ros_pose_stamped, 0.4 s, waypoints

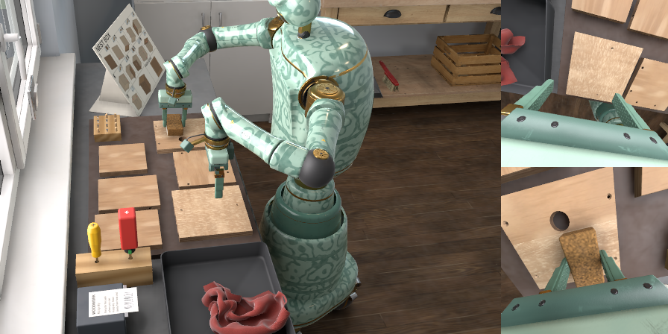R 473 -166 60, 6 1 -100, 100 1 6, 54. L 402 340 191, 1 0 -100, 0 -100 0, 110. Base. Camera 610 1639 1215, -18 -78 -59, -98 19 6
right_pose: {position: {x: 0.4730, y: -0.1657, z: 0.0598}, orientation: {x: 0.702, y: 0.712, z: 0.022, w: 0.018}}
right_gripper: {position: 0.0539}
left_pose: {position: {x: 0.4015, y: 0.3404, z: 0.1910}, orientation: {x: -1.000, y: -0.001, z: -0.003, w: 0.001}}
left_gripper: {position: 0.1100}
base: {forward: 0.0000, left: 0.0000, turn_left: 0.000}

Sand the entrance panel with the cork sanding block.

right_pose: {position: {x: 0.5564, y: -0.1654, z: 0.0583}, orientation: {x: 0.702, y: 0.711, z: 0.028, w: 0.025}}
right_gripper: {position: 0.0439}
left_pose: {position: {x: 0.4024, y: 0.3400, z: 0.1911}, orientation: {x: -1.000, y: -0.001, z: -0.002, w: 0.001}}
base: {forward: 0.0000, left: -0.0001, turn_left: 0.000}
